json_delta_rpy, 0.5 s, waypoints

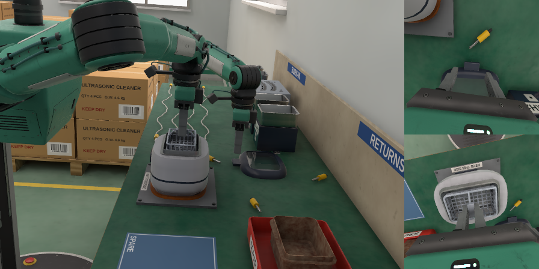R 482 -131 158, -2 1 -100, -1 100 1, 13. L 646 38 64, -1 0 -100, 9 100 0, 62. Base. Camera 514 -1155 504, 2 94 -33, 100 0 7

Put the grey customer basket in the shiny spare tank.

{"right": {"position": {"x": -0.8, "y": 0.2, "z": -37.4}, "grip": 0.00}, "left": {"position": {"x": 0.1, "y": 1.3, "z": -19.1}, "rotation": {"roll": 0.1, "pitch": -0.2, "yaw": 5.2}}}
